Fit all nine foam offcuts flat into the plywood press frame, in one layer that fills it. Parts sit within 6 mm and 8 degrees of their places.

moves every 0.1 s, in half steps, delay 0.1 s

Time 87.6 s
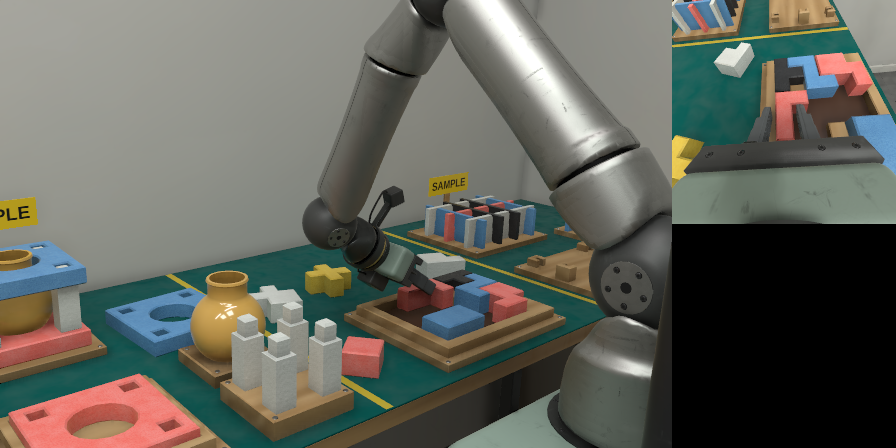C516 R537600516564558551563500422035e535487455

R466454499492480508500
R437472500488464512540
R410492497483448515540
R396502496479440515540
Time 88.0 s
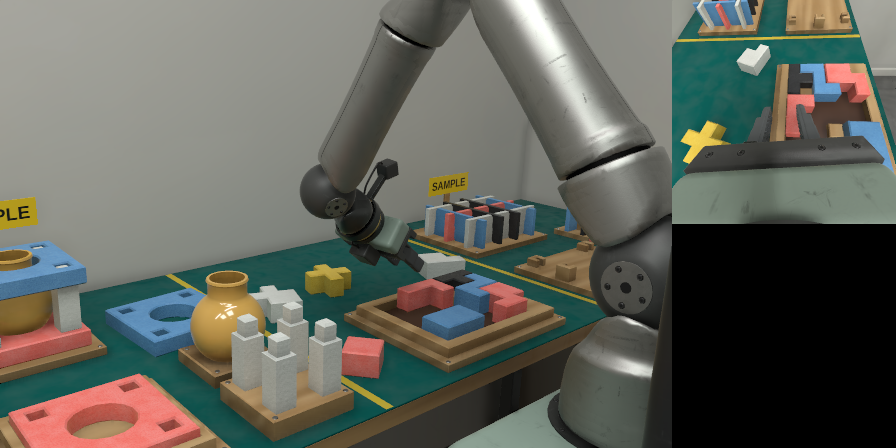C516 R527591516549565558577499436052e541480449

R390504493475436513530
R389506491474434511500
R390506489473434508500
R391506487470436505500
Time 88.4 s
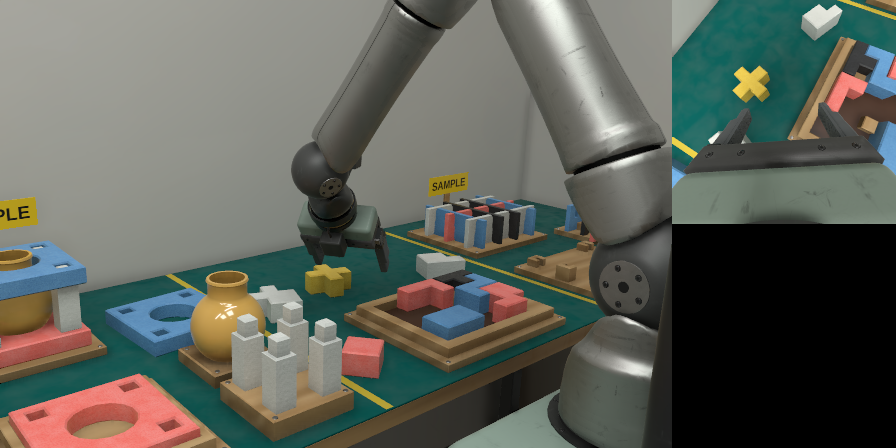C516 R503592514513579559598499480098e545477447

R397508487471438501500
R405512489475444498500e514526556
R430518490481458499500
R459522494487474499500
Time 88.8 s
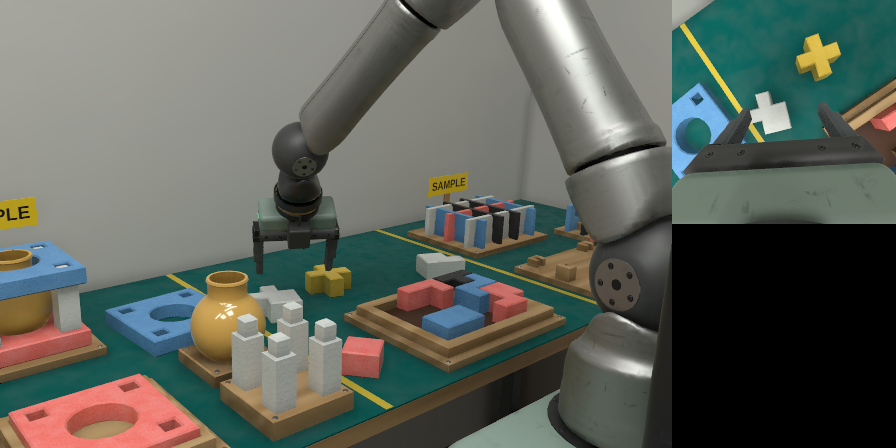C516 R481594512490590543597499524098e547482457

R482518497494488500500
R494512500
hold
hold
